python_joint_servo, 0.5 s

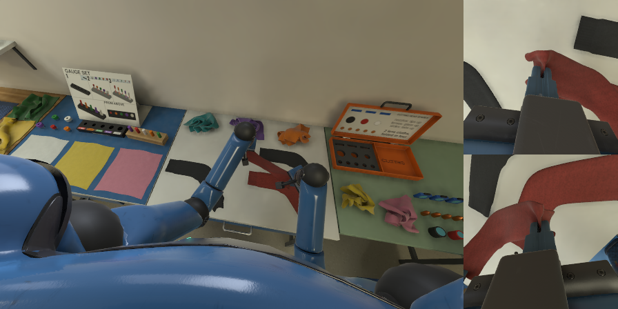R joints -5 -7 129 -1 -104 59, 429 -193 956, 31 0 -95, -78 -57 -25, 3. L joints -24 18 98 -8 -100 22, 557 34 956, 31 0 -95, 0 -100 0, 3. Torso joints 733. Base. Head 10 58. Camera 98 12 1644, 52 9 -85, 17 -98 0
right.servo_j([-0.081, -0.124, 2.251, -0.024, -1.815, 1.030])
right.gripper.move(0.003)
left.servo_j([-0.420, 0.310, 1.715, -0.132, -1.738, 0.379])
left.gripper.move(0.003)
torso.move(0.733)
base.move(0.000, 0.000, 0.000)
head.move(0.174, 1.013)

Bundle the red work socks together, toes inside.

right.servo_j([0.196, -0.184, 2.298, 0.059, -1.819, 0.785])
right.gripper.move(0.000)
left.servo_j([-0.588, 0.348, 1.650, -0.166, -1.749, 0.538])
left.gripper.move(0.000)
head.move(0.176, 1.013)
